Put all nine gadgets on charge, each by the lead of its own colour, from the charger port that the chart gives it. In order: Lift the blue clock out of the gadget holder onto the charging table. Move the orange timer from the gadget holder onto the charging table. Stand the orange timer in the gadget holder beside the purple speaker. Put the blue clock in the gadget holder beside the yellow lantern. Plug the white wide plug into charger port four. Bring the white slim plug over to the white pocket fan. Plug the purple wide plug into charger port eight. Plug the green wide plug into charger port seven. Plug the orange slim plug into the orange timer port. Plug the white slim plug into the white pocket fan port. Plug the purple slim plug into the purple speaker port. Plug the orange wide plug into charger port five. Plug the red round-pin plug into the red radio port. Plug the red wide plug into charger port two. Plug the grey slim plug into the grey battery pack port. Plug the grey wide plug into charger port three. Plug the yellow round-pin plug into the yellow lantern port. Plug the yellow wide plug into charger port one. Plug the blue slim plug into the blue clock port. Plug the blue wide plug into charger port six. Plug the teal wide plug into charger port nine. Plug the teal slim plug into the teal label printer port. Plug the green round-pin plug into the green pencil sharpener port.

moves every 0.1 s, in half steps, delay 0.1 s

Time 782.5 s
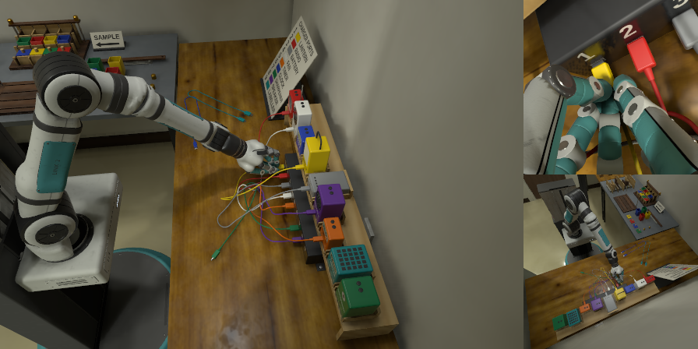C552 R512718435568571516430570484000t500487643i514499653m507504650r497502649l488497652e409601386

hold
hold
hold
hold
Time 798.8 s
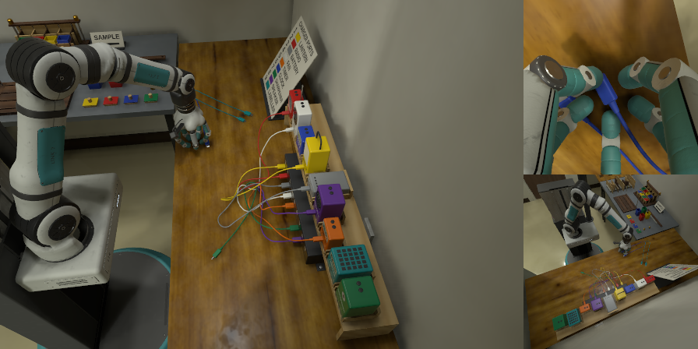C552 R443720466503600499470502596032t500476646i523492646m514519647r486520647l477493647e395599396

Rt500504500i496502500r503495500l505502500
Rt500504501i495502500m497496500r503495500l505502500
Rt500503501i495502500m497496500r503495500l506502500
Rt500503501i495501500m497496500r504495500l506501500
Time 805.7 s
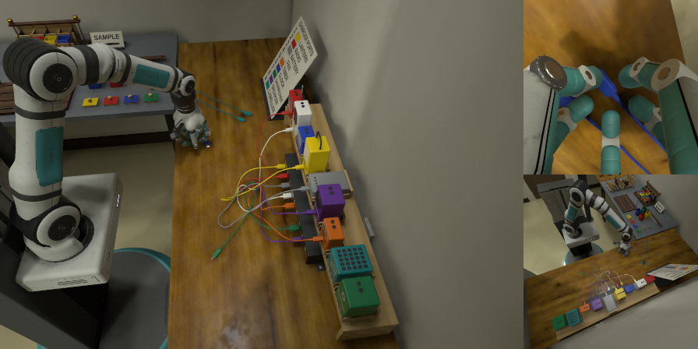C552 R442719467501600504470497595033t500475646i523492647m515520647r486520647l477492647e395599394

hold
hold
hold
hold
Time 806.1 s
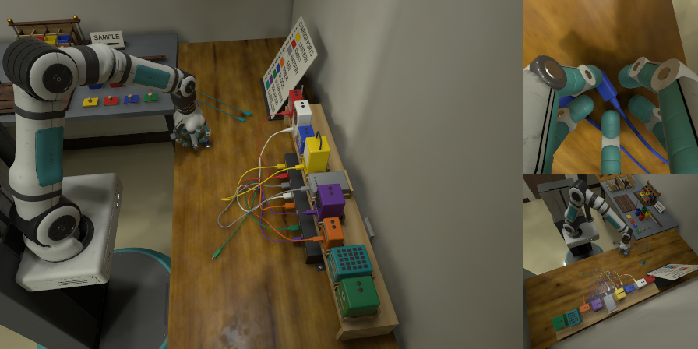C552 R442719467501600504470497595034t500475647i523492647m515520647r486520647l477492647e395599394

hold
hold
Rt500499501
R498502496
hold
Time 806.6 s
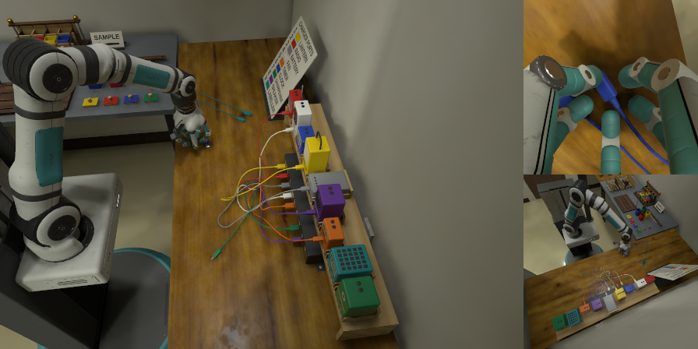C552 R442719466501600504470497595034t500475647i523492647m515520647r486520647l477492647e395599394

hold
hold
hold
R498504498496500498500
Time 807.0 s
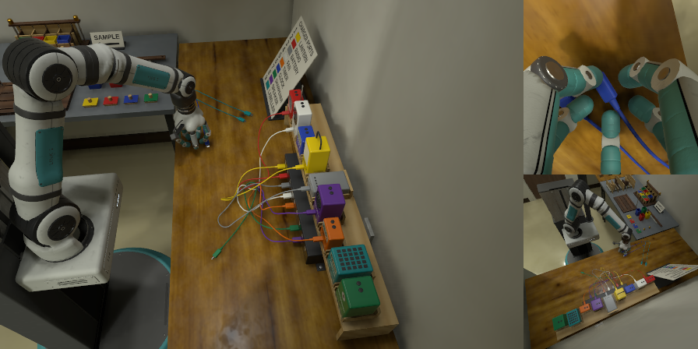C552 R442719466501600504470497595034t500475647i523492647m515520647r486520647l477492647e395599394

R498506498490500496500
R498506498492500498500
hold
hold
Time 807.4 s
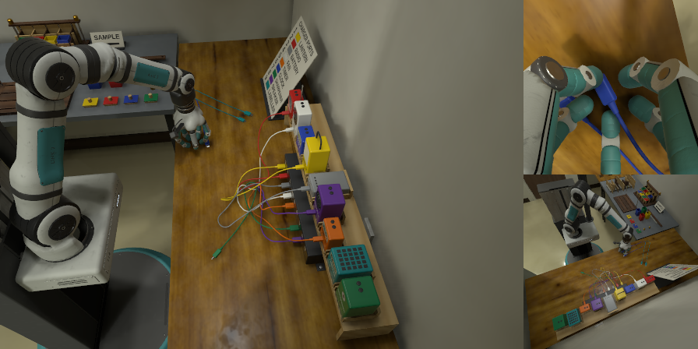C552 R442720466503600499470502595033t500475647i523492647m515520647r486520647l477492647e395599396

hold
R500502496
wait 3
Rt500499500i496501500m498497500r503496500l504501500
Rt500501500i494502500m497496500r503495500l505502500
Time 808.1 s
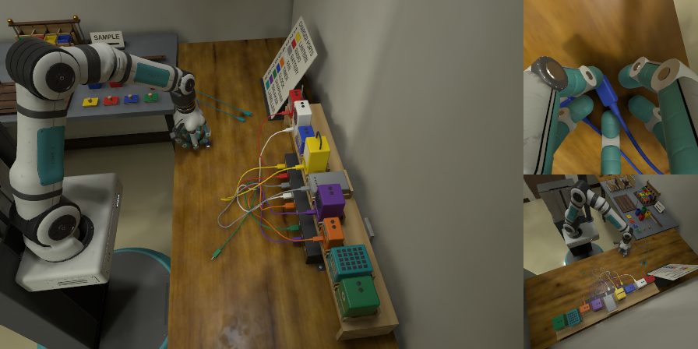C552 R443720466503600499470502595032t500476647i523492647m514520647r486519647l477492647e395599396

Rm497495500r504495500l505502500
R498502498t500499500i494502499m497495499r504495499l505502499
Rt500499500i494502499m496495499r504495499l505502499
Ri494502500m497496500r503495500l505502500
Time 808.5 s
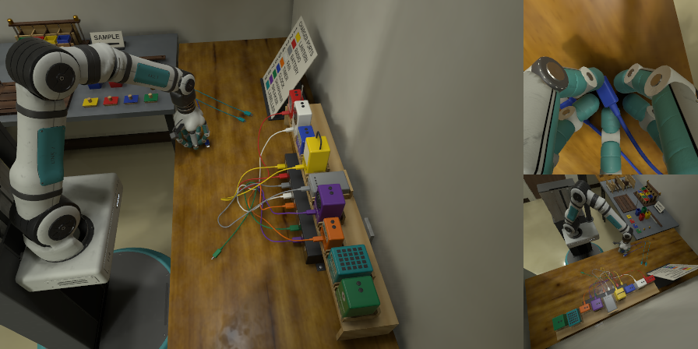C552 R443720466503600499470502595022t500476646i516495647m511514646r491513647l483495646e395599396

Rt500499501i495502500m497496500r503496500l504501500
Ri495502500m497496500r500500499l504501500
Ri499500499m497496500r500500499l505501500
Ri497501498m499499499r502497498l502501499
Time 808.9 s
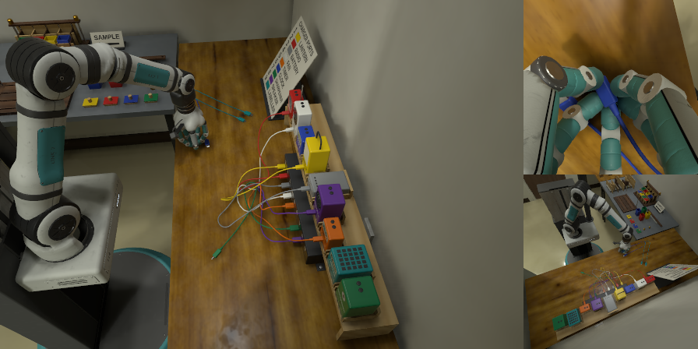C552 R443720466503600499470502595019t500476646i512496648m508511648r491512647l487496647e395599396

hold
hold
Rr501497500
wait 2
R500502498500500502500
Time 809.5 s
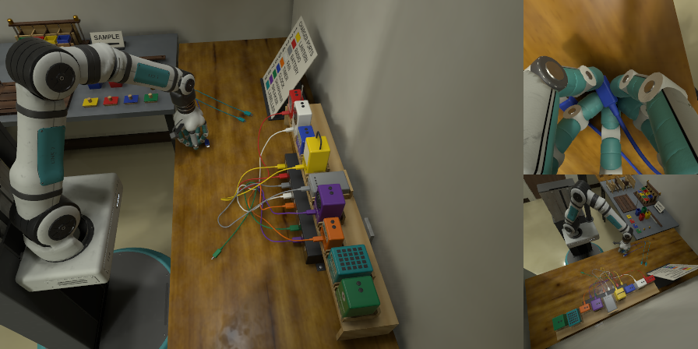C552 R443720466503600499470502595018t500476646i513496647m508511647r492511648l486496647e395599396

hold
R498502498498500502500
R498502498498500504500
Rt500501500m500498499l502500499
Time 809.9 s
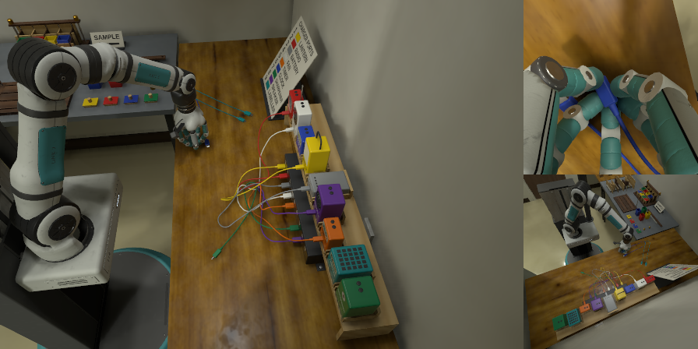C552 R443720466501600497470503595018t500476646i513496647m508511647r492511648l486496647e396600397

hold
hold
R498496498t500502499i495501498m498496498r503496497l504501498
R498492498r503495497
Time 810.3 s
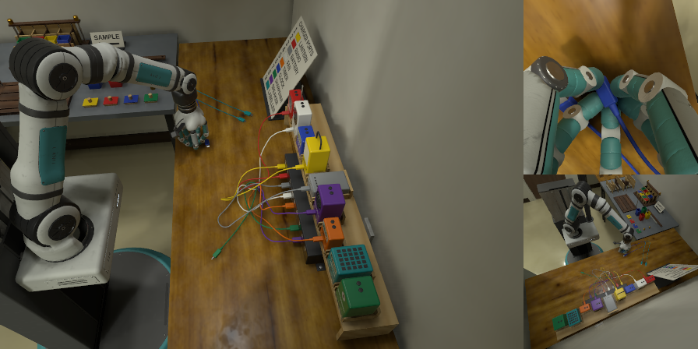C552 R443720466501600497470503595018t500476646i512496647m508511647r493511647l487496647e396600397

R500490500i495501497l505501497
R500490500t500502499i495502497
R498490502l505502497
R496488502
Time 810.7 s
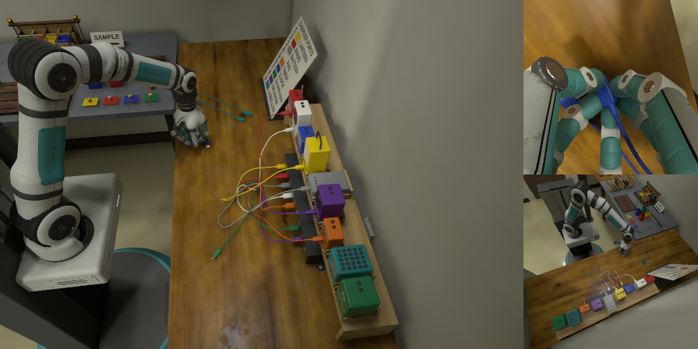C552 R442718466501600497470503595015t500478645i512496647m508510646r493509647l487495646e395600396

R498486504
R498488504
R498492502
Rr501498499
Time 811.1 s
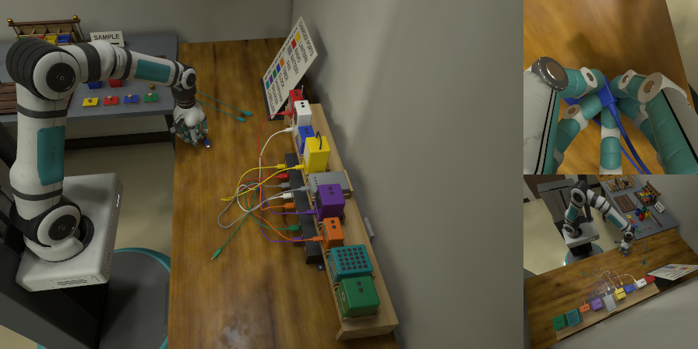C552 R442716467501600497470503595015t500478645i512496647m508510646r493509647l487495646e395599396

hold
hold
Rt500503499i491503496m496496497r503495497l508503496
R498496498i491503495m496495496r503494496l509503495
R498494498i491503495r504494496
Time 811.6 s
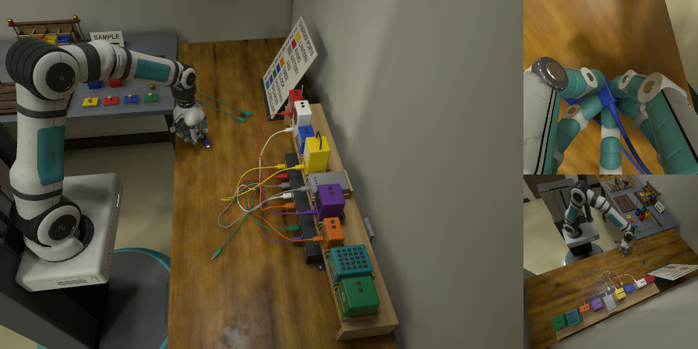C552 R442716467501600497470503595013t500479645i511496647m507509645r493508646l487495646e395599396

R498494498
hold
Rm497496498r503496497
hold
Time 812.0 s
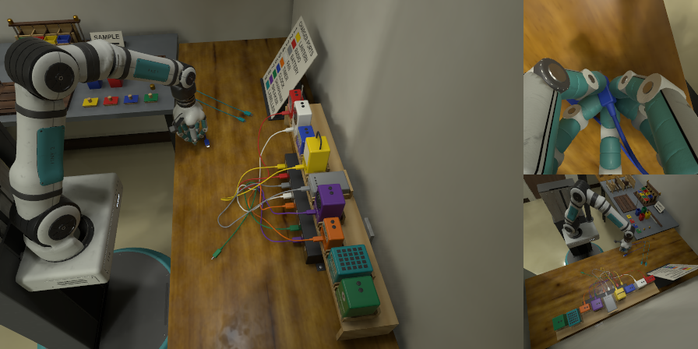C552 R442716467501600497470503595012t500480645i511496647m507509645r494508646l487495646e395599396

hold
R508476494502494492500t500503498i488504492m495494495r505493495l513504492
R516454490506486484500t500504498i487504492m495493495r506493495l513505492
R524434485507474474500m494492494
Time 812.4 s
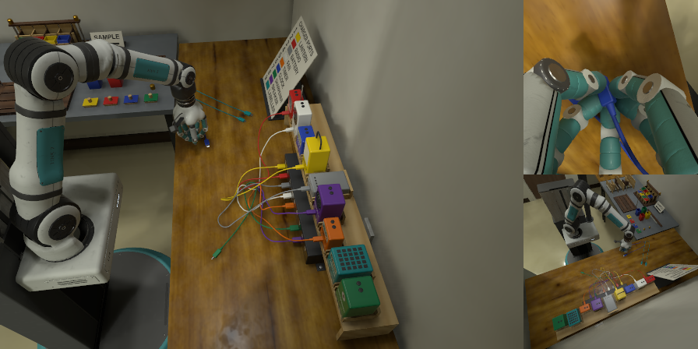C552 R444712467505600499467503594011t500481644i511496646m507508645r494508645l487495646e392597392

R534426481505466466500t500502499i488504493r507492494l512504493
R543430477501462462500r507492494l513504493
R551442475497462462500l513504492
R559458471493460464500
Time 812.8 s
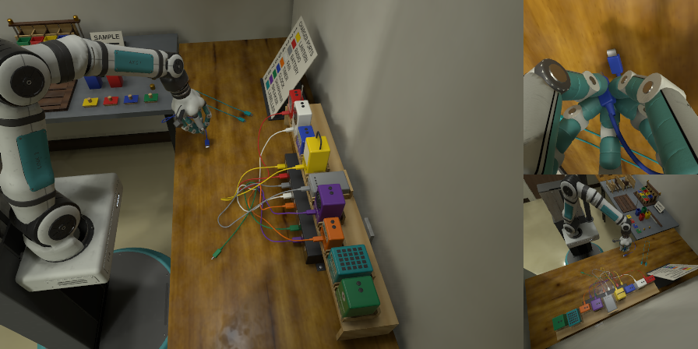C552 R453698463529596506446511583009t500482644i511496646m507508645r494507645l488496646e385592381

R565474468487460464500t500501500
R567484466483462466500l512503493
R567488468481462468500
R569492466477462469500
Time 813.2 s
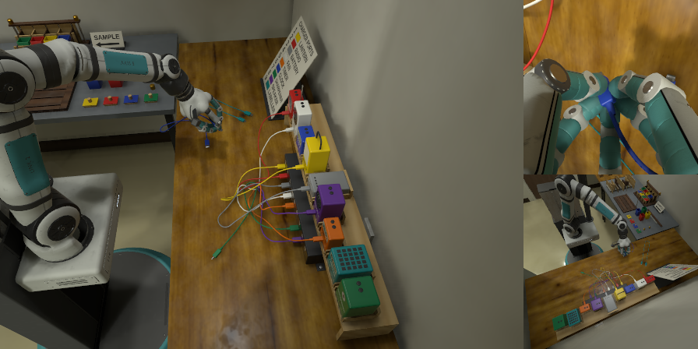C552 R467692456550586508429535562009t500481644i511496646m507507644r494506645l488496646e384591377

R571496466475462471500i488505492l512504493
R573498464473462471500
R577498462473462473500
R583498460471462475500
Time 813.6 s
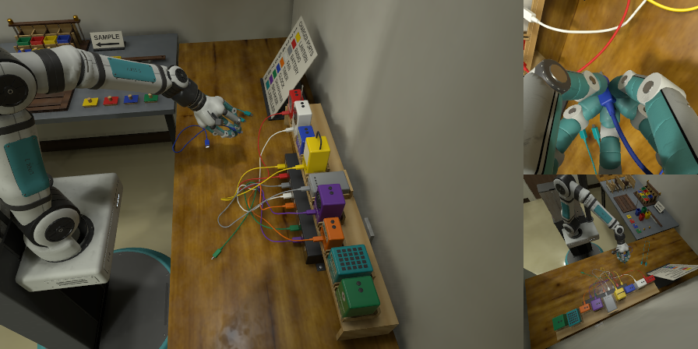C552 R484691449565576510426560530009t500481644i511496646m507507644r494506645l488496646e386592377

R591498458471464475500
R595502458473470479500
R595506460474476483500r506492494
R579510470482486490500i488506493
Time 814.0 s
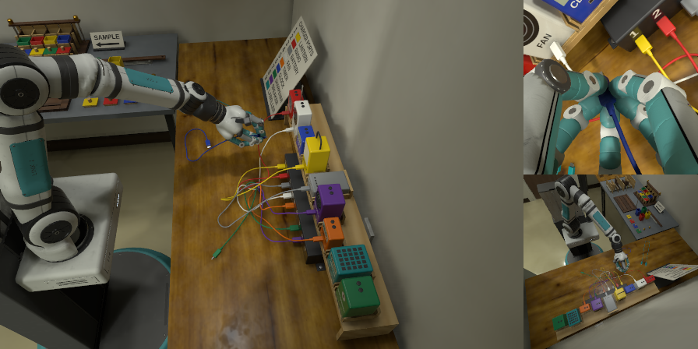C552 R504691441573567512432574498009t500481644i511496646m507507644r494506645l488496646e394594379

R557512479492494494500
R530506489
Rl513503492
hold
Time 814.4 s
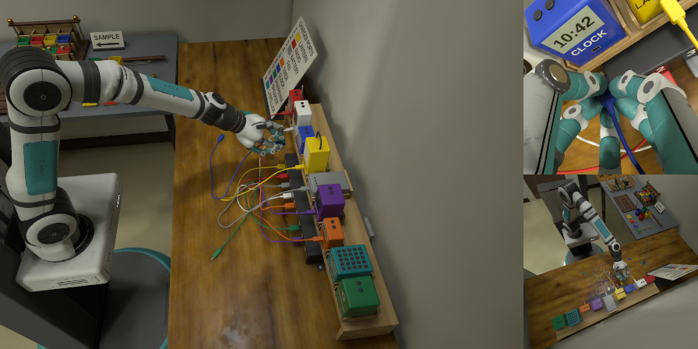C552 R515693438575565512436576490009t500481644i511496646m507507644r494506645l488496646e399595380

Rt500501500r507492494l512504493
hold
Rt500499500i489505493m495495496r506494495l511503494
R498498498500500500500t500498500i491505494m496497497r505496496l509502495
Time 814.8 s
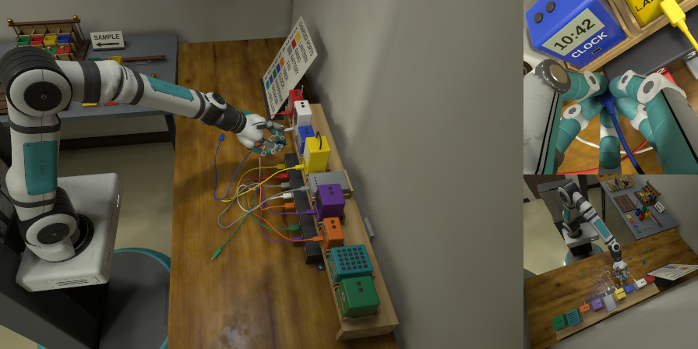C552 R515693438575565512436576490009t500481645i511496647m507507644r495506645l488496646e399595380

Rt500497501i492504495m497498498r504497497l507502496
Rt500499500i494503496m498499499r502498498l505502497
Ri494502497r502499499l504502498
Rt500499500i495502497m498499499r502499499l504502498
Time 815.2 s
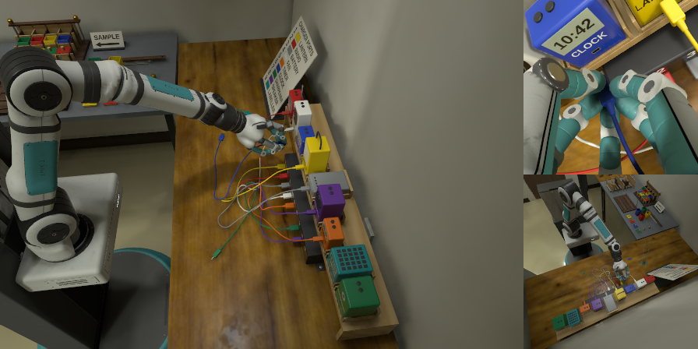C552 R515693438575565512436576490011t500479645i512496646m507508645r494507645l487496646e399595380

Ri495502498m499500500r502499499l503501499
Rt500499501
Ri496502498r501499499
hold
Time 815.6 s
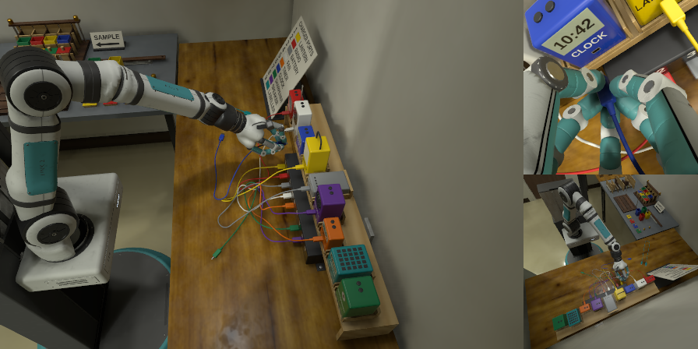C552 R515693438575565512436576490013t500478645i512496647m507509645r494508646l487495646e399595380

Rt500501500i495502497m498498499r502498498l505502498
Rt500504498i490503494m495494496r505494495l509503495
Rt500507496i485505491m492490493r508489492l514505492
hold
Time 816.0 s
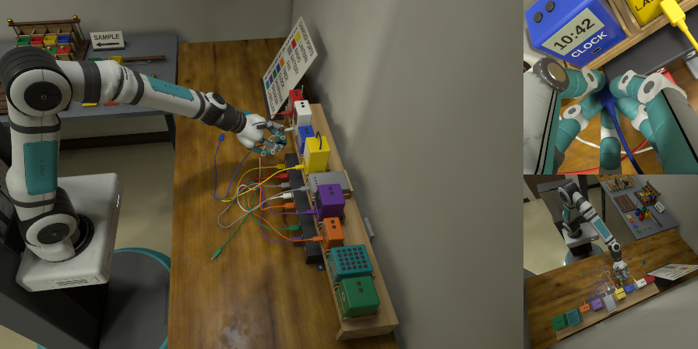C552 R515693438575565512436576490010t500480645i511496646m506508645r494507645l487496646e399595380

hold
Rl514504491
Rt500502499
hold
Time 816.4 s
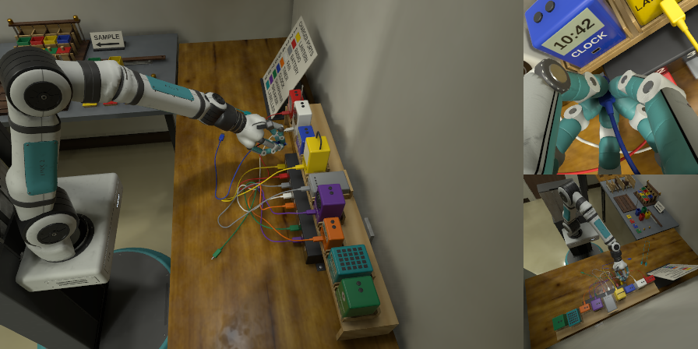C552 R515693438575565512436576490007t500483643i511495646m506507644r494506644l488496646e399595380

Rl513504492
R500498498
R510504498500502492500
R520510501502502482500
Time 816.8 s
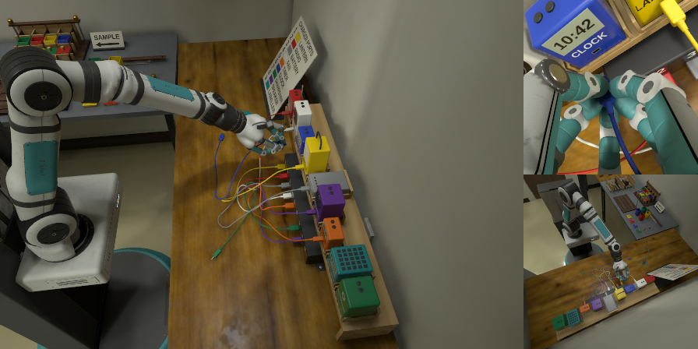C552 R516694437577563511437577490007t500482643i511495646m506507644r494505644l488496646e400596381

R524512503503502478500
R524510503503504480500
R514504500502502486500i485506491
Rt500502500
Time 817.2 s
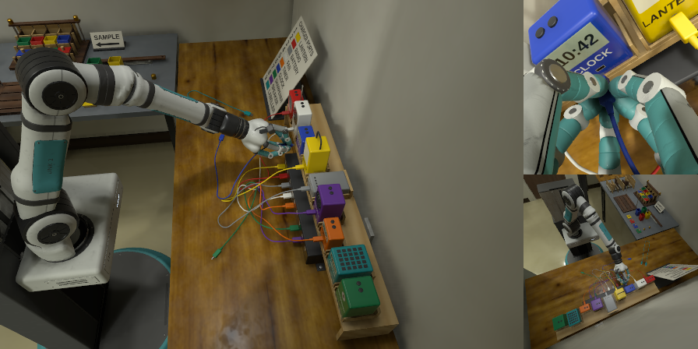C552 R521696438585552511449585492007t500482643i511495646m506507644r494505644l488496646e404598385

hold
hold
Rt500502499
R500500498
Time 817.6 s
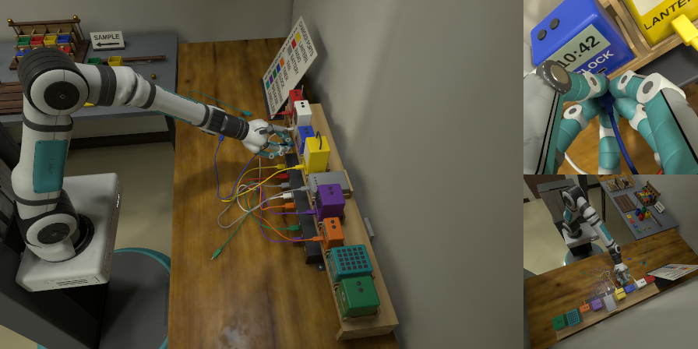C552 R521696438585552511449586493007t500483644i511495647m506507644r494505644l488496646e404598385

R506504498502500498500
R512510498504500496500i485507490
R510510498
R506506500
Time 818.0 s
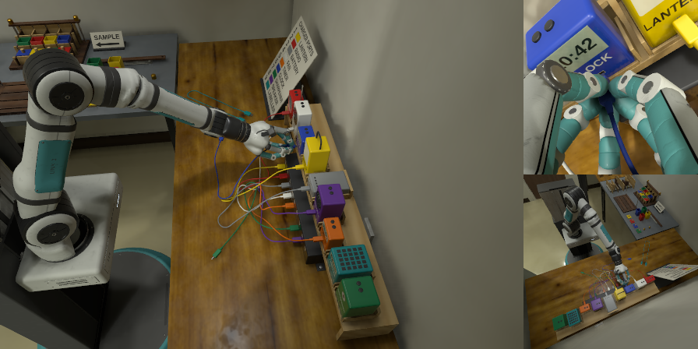C552 R523698438586550512450586494007t500483644i511496646m506507644r494505644l488496646e407600386

R502502502
R502502500
R500502500
R500502500
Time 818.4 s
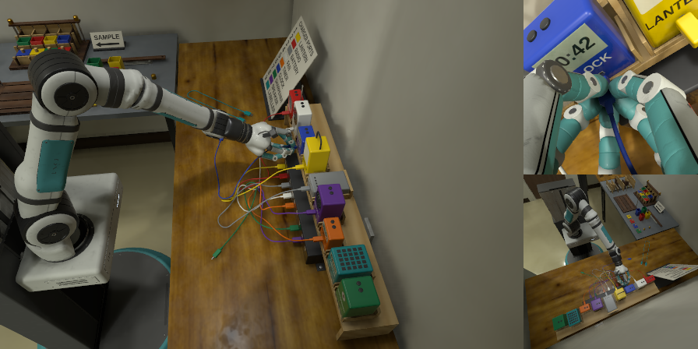C552 R524699439586550512450586494007t500483644i511496646m506507644r494505644l488496646e407600386

R500500500
R502500500
Rr508492493
R502498498
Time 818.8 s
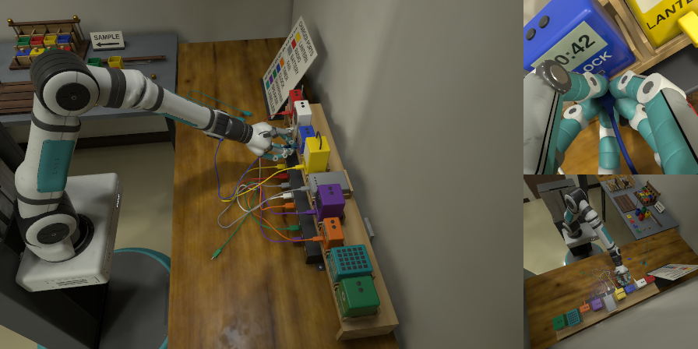C552 R524699439586550512450587494007t500483643i511496646m506507644r494506644l488496646e408601387

hold
R502496498
hold
hold
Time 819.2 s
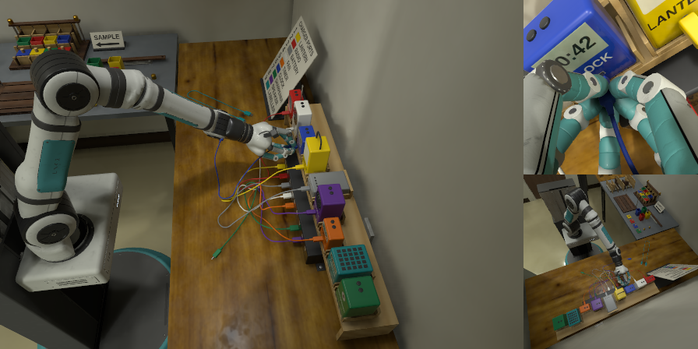C552 R524699439586550512450586494007t500483643i511496646m506507644r494506644l488496646e408601387

R502498500
hold
R502498498
R502496494
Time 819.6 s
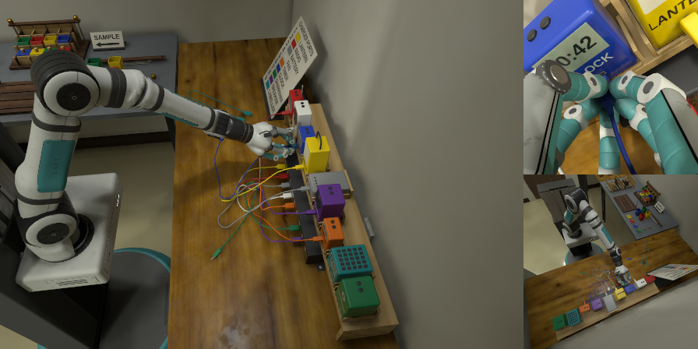C552 R524699439586550512450586494007t500483643i511496646m506507644r494506644l488496646e408601387

R502496496i485506490
R502496498
R502498500
R502500498
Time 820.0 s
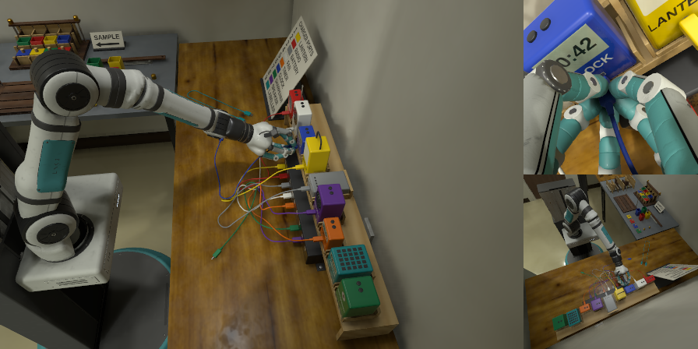C552 R524699439586550512450586494007t500483643i511496646m506507644r494506644l488496646e408601387

R502500498
R504498498
Rt500501500
hold
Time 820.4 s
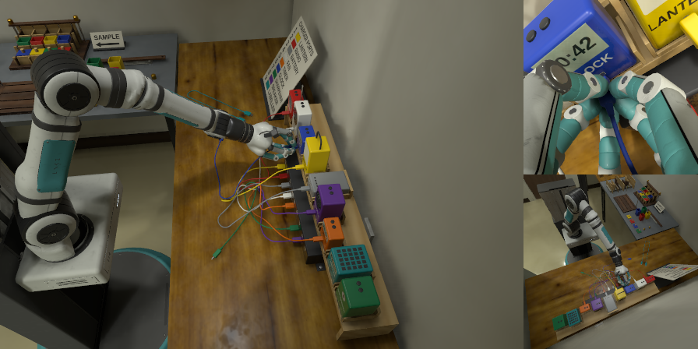C552 R524699439586550512450586494007t500483644i511496646m506507644r494506644l488496646e408601387

hold
Rt500506497i478508484m490487489r512486488l519506487
Rt500509495i474509480m487484485r514483484l524507483
R506498498m487483485
R506498500r515483484
R508498500
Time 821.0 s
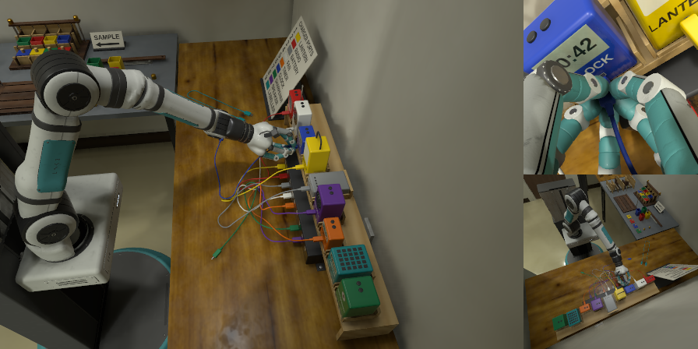C552 R525699439586550512450586494005t500484643i511496646m505506644r494505644l488497645e408601387

hold
R508498498
hold
hold
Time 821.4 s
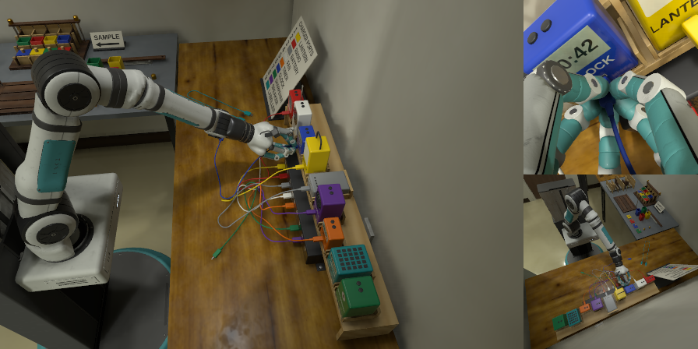C552 R525699439586550512450586494005t500484643i511496646m505506644r494505644l488497645e409601387

R508500498t500509495i473510479m487483484r515482482l525506482
R510500498i472510478m486482483r516481481l526506481
R512500500
hold
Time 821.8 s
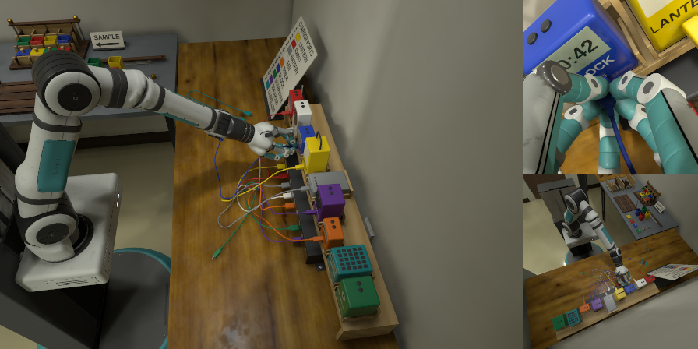C552 R525699439586550512450586494005t500484643i511496646m505506644r494505644l488497645e409601387

R510500498
hold
R508500498
hold
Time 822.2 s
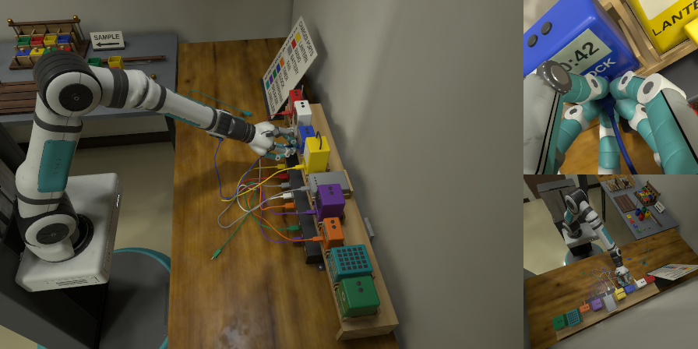C552 R526699440586550512450587494005t500484643i511496646m505506644r495505644l488497645e409601387

hold
R508500498
R510500498
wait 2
R504500498i471509477r517481480
R500500498
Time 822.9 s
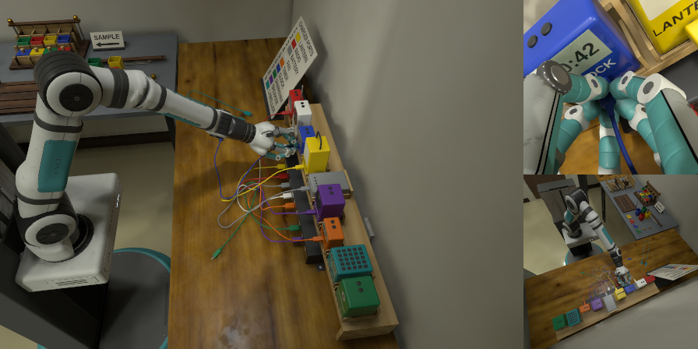C552 R526699440586550512450587494005t500484643i511496646m505506644r495505644l488497645e409601387

R498500498
R496500496
R494500496
hold
